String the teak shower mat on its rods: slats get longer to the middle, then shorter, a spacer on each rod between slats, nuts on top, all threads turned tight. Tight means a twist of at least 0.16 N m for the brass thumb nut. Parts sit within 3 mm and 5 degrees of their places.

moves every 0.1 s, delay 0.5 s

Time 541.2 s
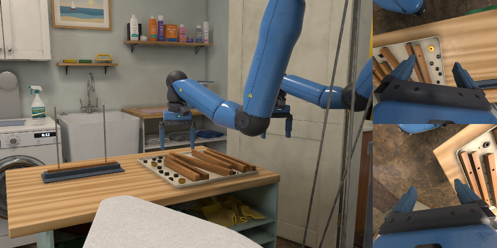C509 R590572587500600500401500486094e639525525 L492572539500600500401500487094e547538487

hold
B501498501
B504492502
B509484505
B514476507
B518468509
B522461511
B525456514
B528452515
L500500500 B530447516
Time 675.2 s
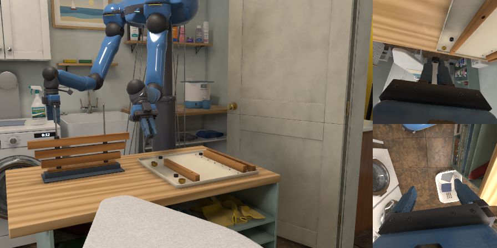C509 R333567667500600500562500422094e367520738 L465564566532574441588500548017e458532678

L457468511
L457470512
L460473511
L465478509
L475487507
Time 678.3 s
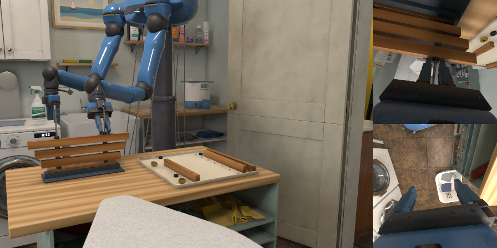C509 R333567667500600500562500422094e367520738 L419564578533574442587500549027e444530679

L490493520
L493494523
L500495520501500501496
L514497520503501502500
L527498521505501503500
L539499521506501503500
L547500521507500503500
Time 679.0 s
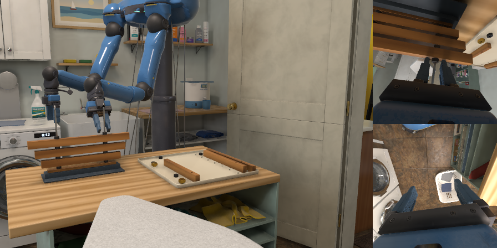C509 R333567667500600500562500422094e367520738 L417563582533574442587500549028e444531681

L551503518508500504500
L551504515508500504500
L552506511507500503500
L552508507507500503500
L552510503508499503500
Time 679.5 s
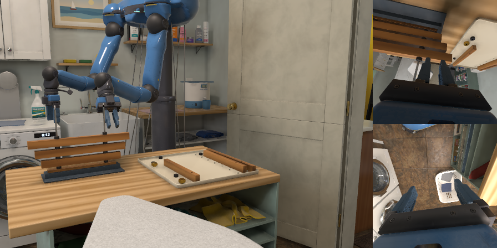C509 R333567667500600500562500422094e367520738 L427561594528579446588500547024e453534691

L552511501508499503500
L552512500507499504500
L552512498507499503500
L552512498507499503500
L551512498507499503500
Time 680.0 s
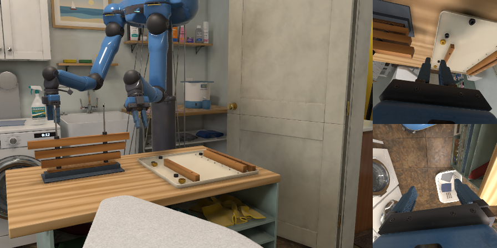C509 R333567667500600500562500422094e367520738 L455564602522588458588501547024e461536701

L551512499507499503500
L552512499507500503500
L552511499507500503500
L552511499507499503500
L552511500507500503500
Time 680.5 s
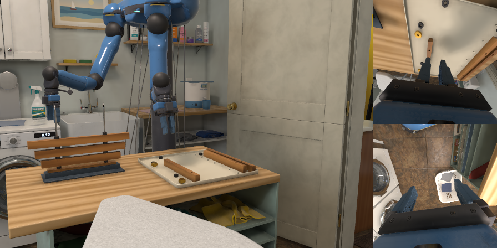C509 R333567667500600500562500422094e367520738 L484571601515594471588500548024e463535695

L552510500506500503500
L551510500506500503500
L551511500507500503500
L547512500506500503500
L541512500505500502500
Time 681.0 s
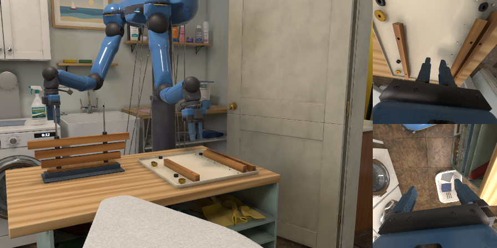C509 R333567667500600500562500422094e367520738 L513578601509598484587500548024e473532681

L528512500504500501500
L515511500
L505509500
L501505500
L500502500500500500500
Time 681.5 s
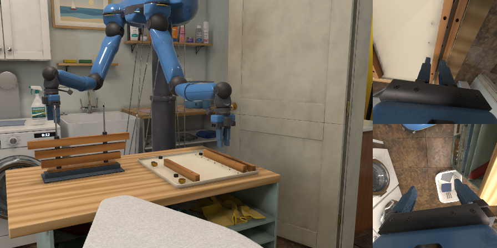C509 R333567667500600500562500422094e367520738 L541584601501600496588501548024e491522667

hold
L500500500
hold
L500502500
L499510500
